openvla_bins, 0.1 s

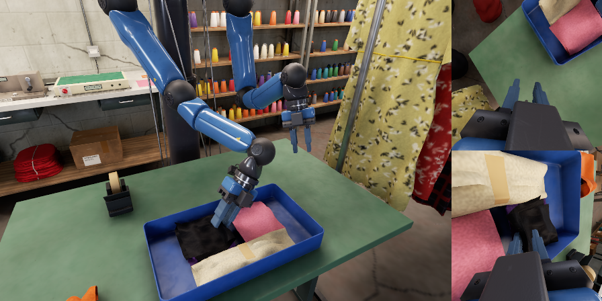R -14 197 682, -49 87 7, -73 -36 -58, 24. L 241 -7 785, 16 97 16, -91 9 40, 30. Base. Camera 548, -1 -87 -49

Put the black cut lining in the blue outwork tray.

132 126 130 130 129 126 65 128 128 128 128 128 128 82 128 128 128
